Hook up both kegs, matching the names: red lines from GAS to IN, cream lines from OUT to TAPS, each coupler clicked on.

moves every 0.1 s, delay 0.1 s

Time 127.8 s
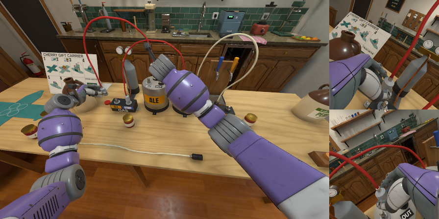C546 R488563386440550562571499570021t515526624i524562625m506562625r490543556e550570291 L415593375563549560568504427021t516472624i524436625m506437626r490457556e430593263 E500546

R501501500
hold
hold
R501500500
hold
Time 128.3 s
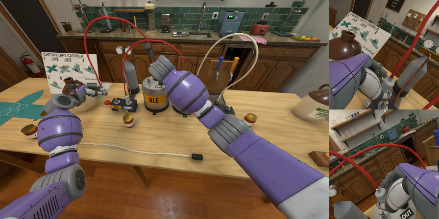C546 R489563386440550562571499570021t515526624i524562625m506562625r490543556e550570291 L415593375563549560568504427021t516472624i524436625m506437626r490457556e430593263 E500546

hold
hold
hold
R493504506500500499500 L507505505499500502500
R486509512500500497500 L514510511498500503500
R479514516500500496500e480486506 L519516516498500503500
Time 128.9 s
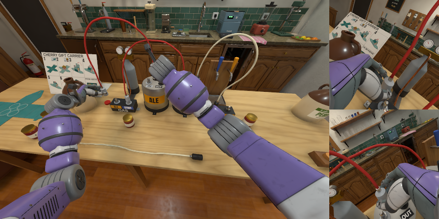C546 R488564387440550562571499570021t515527624i524563625m506562625r490543556e549570291 L415594376562550560568504427021t516472624i524436625m506437626r490457556e431593263 E500546

R479516516499500496500e483481508 L518518517498500503500
R485518511499500497500e490484507 L514519512499500503500
R495517505e499493503 L505518504
R499515501e503498501 L502515501
R500511500e504499500 L500512500
